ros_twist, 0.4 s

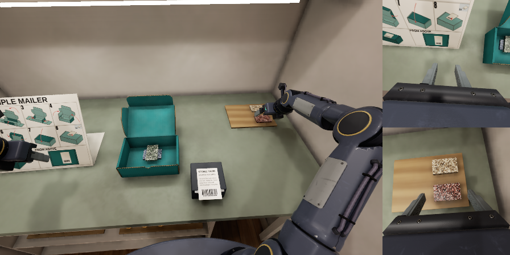R 674 -429 929, 57 -1 -82, -2 -100 0, 99. L 381 446 1059, 41 0 -91, -1 -100 0, 40. Base. Head -4 46. Camera 53 -6 1505, 69 -5 -72, -7 -100 0

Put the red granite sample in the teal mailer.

right_twist: {linear: {x: 0.027, y: 0.001, z: -0.075}, angular: {x: 0.00, y: -0.02, z: -0.02}}
right_gripper: {position: 0.060}
left_twist: {linear: {x: 0.000, y: 0.000, z: 0.000}, angular: {x: 0.00, y: 0.00, z: 0.00}}
left_gripper: {position: 0.040}
cmd_vel: {linear: {x: 0.000, y: 0.000}, angular: {z: 0.000}}
head: {pan: 0.00, tilt: 0.00}
